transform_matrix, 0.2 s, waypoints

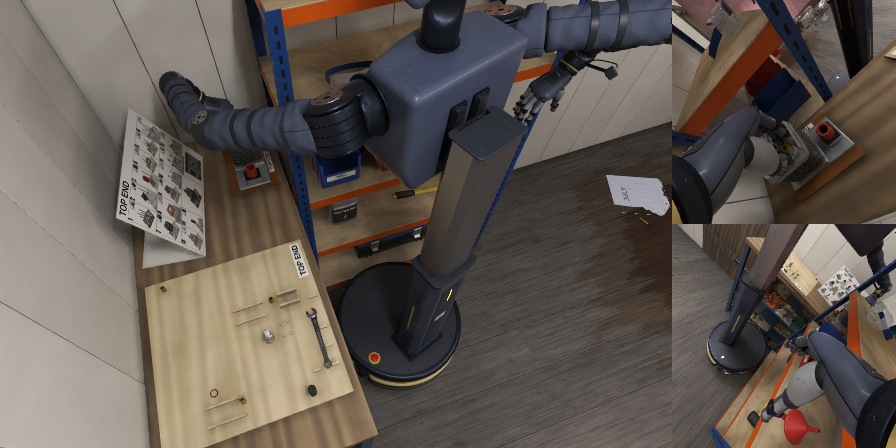R 17 -466 242, 0 0 -100, 13 99 0, 96, tips 15 -12 123, 21 106 124, 4 106 125, -13 107 122, -28 104 102. L 581 289 190, 2 -1 -100, 44 90 0, 6, tips 15 -35 124, 24 -57 125, 6 -56 124, -10 -43 56, -22 -41 51. Base. Camera -428 561 1135, 46 -30 -83, -59 -81 -4
right matrix: -0.991 0.131 -0.002 0.017 0.131 0.991 0.003 -0.466 0.003 0.003 -1.000 0.242; gripper: 0.096; thumb: 0.015 -0.012 0.123; index: 0.021 0.106 0.124; middle: 0.004 0.106 0.125; ring: -0.013 0.107 0.122; little: -0.028 0.104 0.102
left matrix: -0.897 0.442 0.024 0.581 0.441 0.897 -0.011 0.289 -0.027 0.001 -1.000 0.190; gripper: 0.006; thumb: 0.015 -0.035 0.124; index: 0.024 -0.057 0.125; middle: 0.006 -0.056 0.124; ring: -0.010 -0.043 0.056; little: -0.022 -0.041 0.051
base: 0.000 0.000 0.000

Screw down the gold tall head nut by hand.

right matrix: -0.992 0.127 -0.002 0.016 0.127 0.992 0.004 -0.466 0.002 0.004 -1.000 0.242
left matrix: -0.915 0.402 0.025 0.580 0.402 0.916 -0.009 0.288 -0.026 0.001 -1.000 0.190; gripper: 0.010; thumb: 0.015 -0.033 0.124; index: 0.024 -0.060 0.125; middle: 0.006 -0.059 0.124; little: -0.021 -0.041 0.051
